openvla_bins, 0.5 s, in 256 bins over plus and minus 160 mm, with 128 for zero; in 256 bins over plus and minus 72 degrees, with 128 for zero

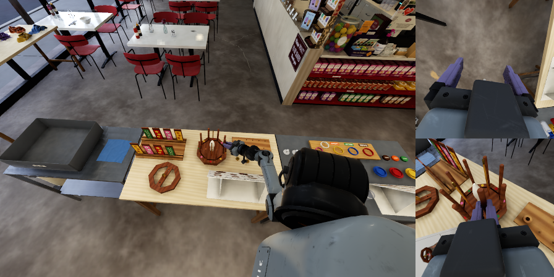R 122 40 1027, -62 -20 76, 70 -59 41, 11. L -175 566 496, -17 51 85, 41 -75 53, 94. Base. Head -66 55. Camera 1050, 0 -57 -82

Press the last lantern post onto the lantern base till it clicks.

127 140 142 137 109 121 0 128 128 128 128 128 128 255 128 128 128 128 128
